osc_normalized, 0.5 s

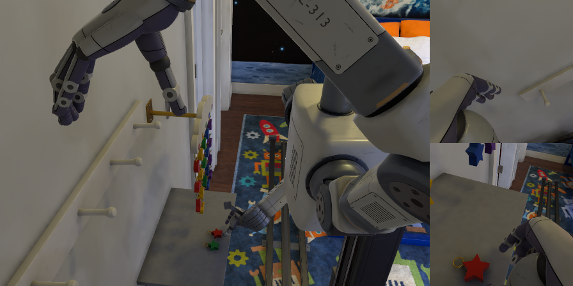R 273 -330 44, 49 -7 -87, -13 -99 0, 32, tips 15 15 125, 15 79 126, 6 44 74, -10 40 66, -22 39 59. L 414 369 921, 0 0 -100, -100 0 0, 96, tips 15 12 123, 21 -106 124, 4 -106 125, -13 -107 122, -28 -104 102. Base. Camera 310 763 1120, 1 -85 -53, -100 -1 0

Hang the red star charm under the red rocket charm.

[0.149, -0.006, -0.149, 0.000, 0.001, -0.014, 0.63, 0.000, 0.036, 0.000, 0.001, -0.054, 0.000, 0.000, 0.000, 0.000, 0.000, 0.000, 0.000, 0.000, 0.000, 0.000, 0.000, 0.000, 0.000, 0.000, 0.000, 0.000, -1.00, 0.000, 0.000, 0.000, 0.000, 0.000, 0.000, 0.000, 0.000, 0.000, 0.000, 0.000, 0.000, 0.000, 0.000, 0.000, 0.000, 0.000, 0.000]
